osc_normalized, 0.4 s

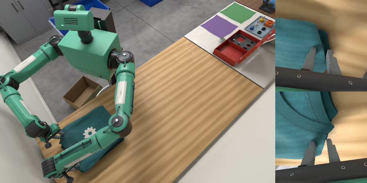R 583 -24 894, -15 8 -98, 86 -48 -17, 25. L 705 171 896, -15 9 -98, 85 -49 -18, 25. Base. Camera 650 608 1900, -46 -24 -86, -36 93 -7

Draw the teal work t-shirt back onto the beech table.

[-0.038, 0.015, 0.006, 0.006, 0.005, 0.000, 0.81, -0.035, 0.019, 0.003, 0.000, 0.000, 0.000, 0.82, 0.000, 0.000, 0.000]
